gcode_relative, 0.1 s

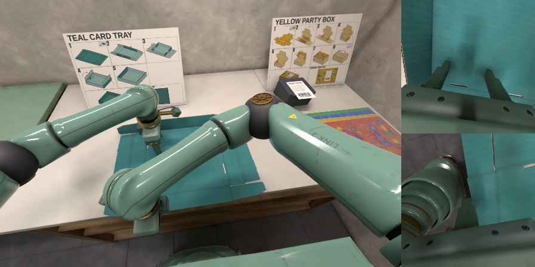R 273 97 792, 0 -1 -100, 100 0 0, 0. L 518 98 795, 0 0 -100, -100 -1 0, 69. Base. Head -8 53. Camera 168 -10 1292, 60 -8 -80, -14 -99 0

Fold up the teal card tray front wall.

T1 G91 G1 X2.1 Y0.3 Z3.0
T2 G91 G1 X0.0 Y0.0 Z0.0 A0.0 B0.0 C0.0 S69.6
